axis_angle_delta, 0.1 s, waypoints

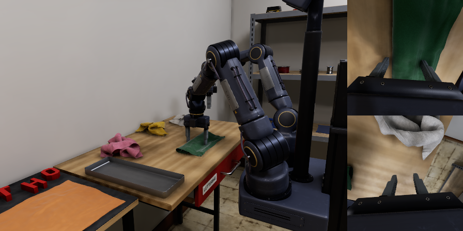R 508 -353 911, 0 0 -100, 36 -93 0, 40. L 417 -11 815, 0 1 -100, -100 -2 0, 78. Base. Camera -106 1013 1219, 52 -82 -24, -85 -53 -3

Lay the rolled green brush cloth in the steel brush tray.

right position: 0.0 0.0 0.0
left position: -0.3 -0.1 -0.1; rotation: -0.24 -0.93 -0.28 0.9; gripper: 7.2
base: 0.0 0.0 0.0
